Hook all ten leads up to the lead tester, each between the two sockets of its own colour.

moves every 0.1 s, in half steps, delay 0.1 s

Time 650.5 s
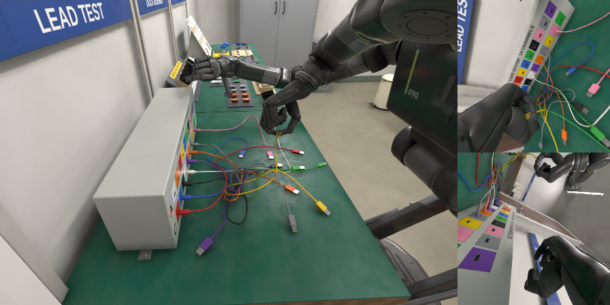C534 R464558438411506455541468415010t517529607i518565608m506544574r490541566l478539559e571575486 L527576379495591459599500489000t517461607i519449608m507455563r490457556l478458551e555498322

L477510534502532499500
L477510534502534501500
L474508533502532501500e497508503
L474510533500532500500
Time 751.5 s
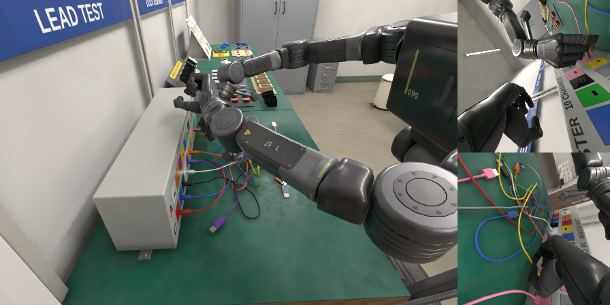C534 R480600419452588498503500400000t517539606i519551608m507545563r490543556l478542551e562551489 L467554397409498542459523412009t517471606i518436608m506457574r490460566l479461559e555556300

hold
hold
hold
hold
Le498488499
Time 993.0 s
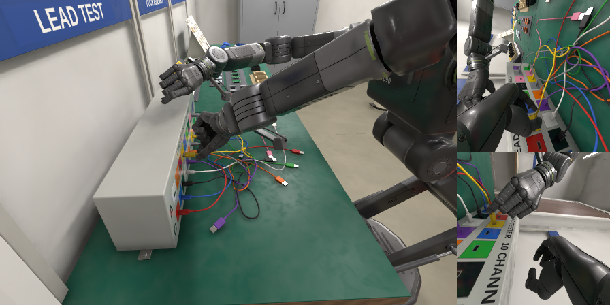C534 R454559394417542463521463410006t517531606i518562608m506543574r490540566l479539559e544546487 L480583374436577498504500400005t515468624i515439626m506456574r490459566l478461560e564501315

L500498500t500497500i501506500
Lt500497500i501506500
Lt500496500i501506499
L500498500i501507498
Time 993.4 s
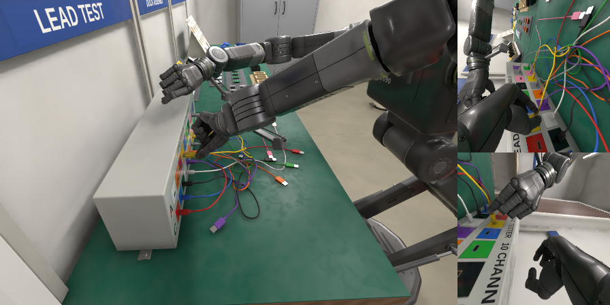C534 R454559394417542463521463410006t517531606i518562608m506543574r490540566l479539559e544546487 L480583374436577498503500400000t515464624i517446626m506456574r490459566l478461560e564501315

L496498499t499496500i500506498
L494498500t499496500
L491498498t499499500i500502500
L489500499t500492497i502511496m500500499r500500498l500499499
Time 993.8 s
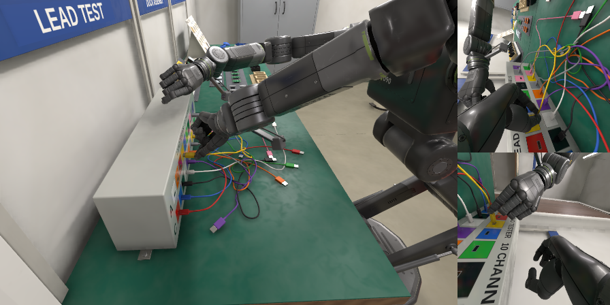C534 R454559394417542463521463410006t517531606i518562608m506543574r490540566l479539559e544546487 L479583374436577498503500400000t516462625i516447626m506456574r490459566l478461560e563502316

L487500500t501484494i503518493m500500497r500500497l501500497
L487500500t501480492i504522490l501499497
L487500498i502522490m500500497r500500497
L487500498m500500497r500500497l501500498
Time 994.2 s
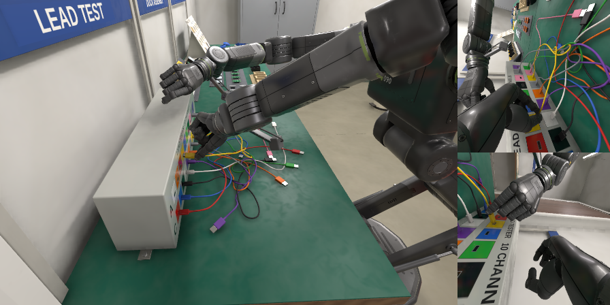C534 R454559394417542463521463410006t517531606i518562608m506543574r490540566l479539559e544547487 L478584374436577498503500400000t518462624i519448626m506456571r490459563l479460557e563502317

Lm500500497r500500497l500500498
L489494497m500500497r500500497l500500498
Lm500500497r500500497l500500498
Lm500500497l500499498
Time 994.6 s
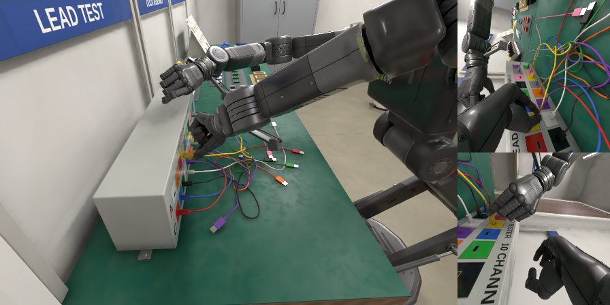C534 R454559394417542463521463410006t517531606i518562608m506543574r490540566l479539559e544547487 L478584374436577498503500400000t517462624i517448626m507456567r490459560l479460555e562503317

Lm500500497r500499497l500499498
Ll500499498
Lm500499498
Lr499499499l500499499
hold
L489500499r499499499
Lr500499499
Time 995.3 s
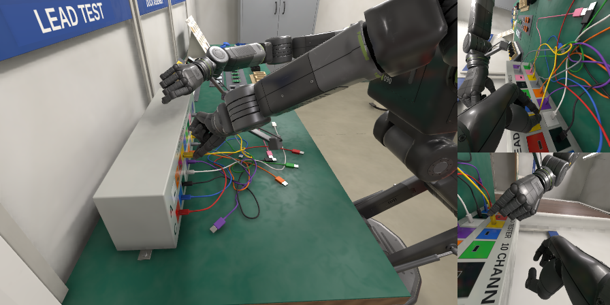C534 R455559394417542463521463410006t517531606i518562608m506543574r490540566l479539559e544547487 L478583374436577498503500400000t517462624i517448626m507455563r490458556l478458551e562502317

L487502498
L485502498
L483502499
L482502497
L482502497
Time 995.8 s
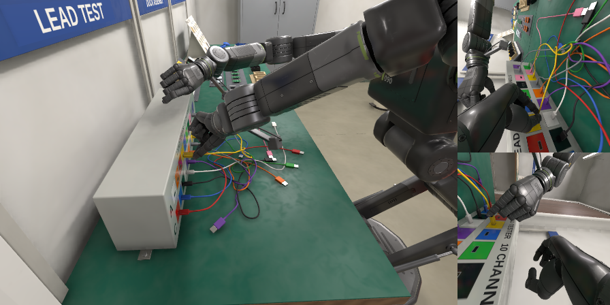C534 R455558394417542463521463410006t517531606i518562608m506543574r490540566l479539559e544547487 L478583374436577498503500400000t517462624i517448626m507455563r490457556l478458551e562502317

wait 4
L483502499
L484502501
L482500501
hold
L482500497
L484500494
hold
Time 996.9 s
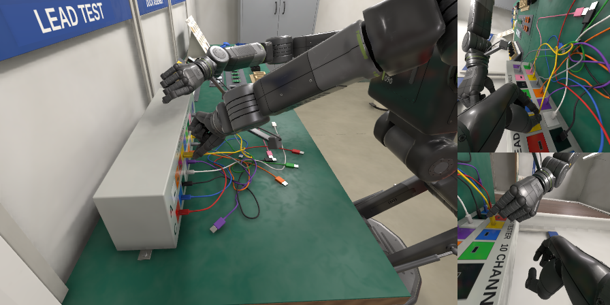C534 R455558394417542463521463410006t517531606i518562608m506543574r490540566l479539559e544547487 L477583374437577498503500400000t517462624i518448626m507455563r490457556l478458551e562502318

L482502497
hold
L483502499
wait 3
L483502499
hold
hold
L482502501
hold
L481502499
L480500498
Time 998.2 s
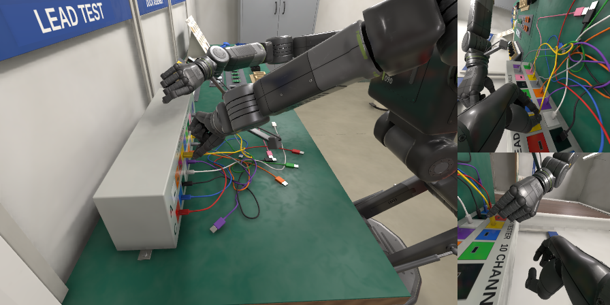C534 R455558394417542463521463410006t517531606i518562608m506543574r490540566l479539559e544547487 L477583374437577498503500400000t517462624i518448626m507455563r490457556l478458551e562502318

L480502496
hold
hold
L481504499
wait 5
L491500498t500483493i502518492m500500501r500500501
L499498496t499494497i500505497m500501505r500501504l501501503
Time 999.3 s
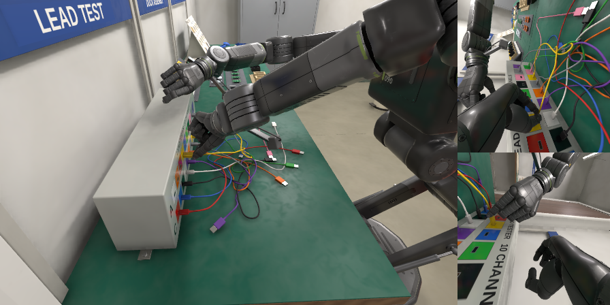C534 R455558394417542463521463410006t517531606i518562608m506543574r490540566l479539559e544547487 L477583374436577498503500400000t517462624i518448626m507455563r490457556l478458551e562503318

L503498497t498507500i498490500m500502508r500502508l501502507
Lt498512501i497484500m500500506r500501505l500502505
R504496501 L506496500t498514501i498483500m500500506
L515494502t499511500i499491500m500500502r500500502l500500502
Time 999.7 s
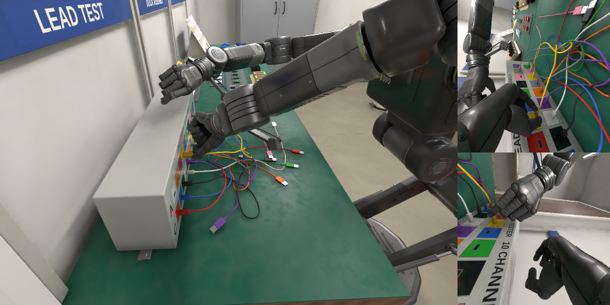C534 R454559395417543463521463410006t517531606i518562608m506543574r490540566l479539559e544547487 L477583374436577498504500400008t516470624i516437626m507456570r490459562l478460557e562502317

L532482501501498502500t499503500i499498500m500500502
L546474501501494502500t500499500m500500502r500500502
L551476495501484504500i500501500r500500502l501500501
L550490491504474505500
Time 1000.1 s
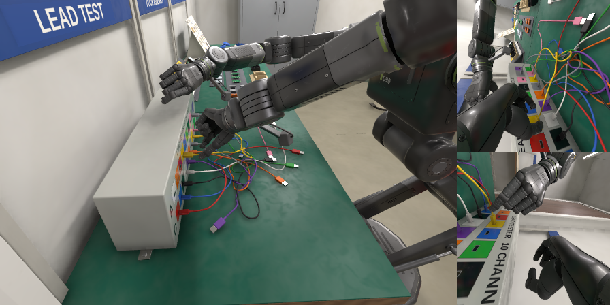C534 R454559394417542463521463410006t517531606i518562608m506543574r490540566l479539559e544546487 L483580373435576496506501400016t515475624i515432626m507456574r490459564l478460559e566499314

L548498487505466509500r500501501
L548500487505462509500
L548498487505462509500e518530461
L548498487505462509500e515538460
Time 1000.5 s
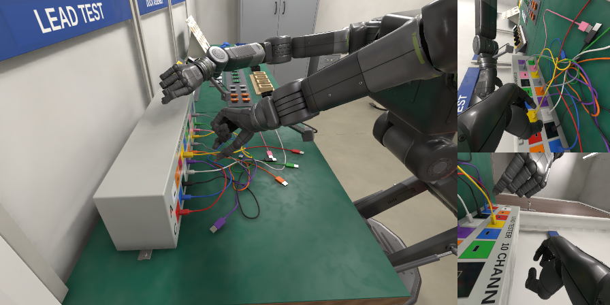C534 R454559394417542463521463410006t517531606i518562608m506543574r490540566l479539559e544546487 L493579370433573483529505405015t515474624i515432626m507456574r490460566l479461559e572499306

L548500487502462508500e507548467
L545500490502462506500e498544480
L542504494503460503500e488540493
L539508499502460499500e477536507
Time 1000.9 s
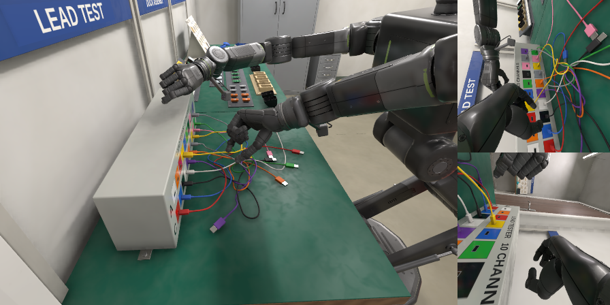C534 R454559394417542463521463410006t517531606i518562608m506543574r490540566l479539559e544546487 L502580367437570468553509416015t515474624i515432626m507456574r490460566l479461559e574507300

L536508502501460498500e470530518
L537508504500462494500e465520529
L535508504502460493500e462508541
L537508505500462494500
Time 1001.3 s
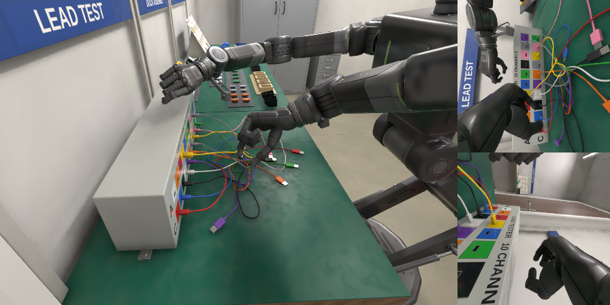C534 R454559394417542463521463410006t517531606i518562608m506543574r490540566l479539559e544546487 L510582367449573453574509433015t515474624i515432626m507456574r490460566l479461559e569513302

L535510506500462494500
L535510504500460494500
L535510504502460493500
L535510504502460493500e469506549
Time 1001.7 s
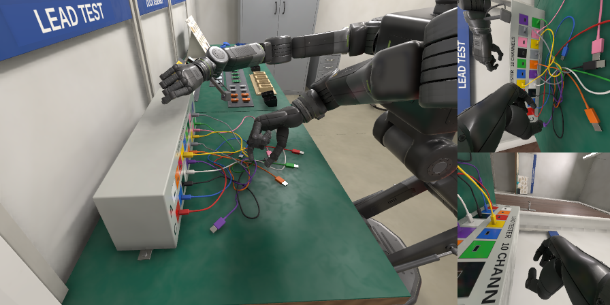C534 R454559394417542463521463410006t517531606i518562608m506543574r490540566l479539559e544547487 L517584367467575443589506455015t515474624i515432626m507456574r490460566l479461559e562514311

L535510504502462493500e473494554
L533508505500462494500
L529508506501460496500
L521508508501460496500
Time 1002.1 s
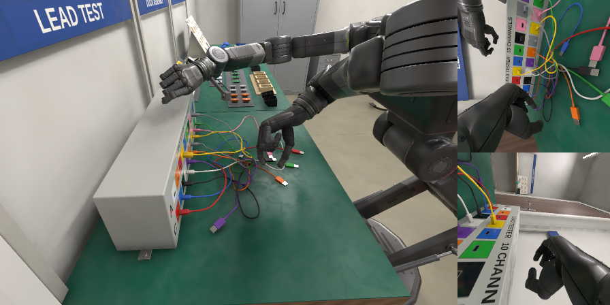C534 R454559394417542463521463410006t517531606i518562608m506543574r490540566l479539559e544546487 L524586368484577438597502477015t515474624i515432626m507456574r490460566l479461559e556514320

L515510508501460498500e479508548
L511508509501460498500e483490553
L507506508500462500500e486484550
L505506511500462500500e487490548
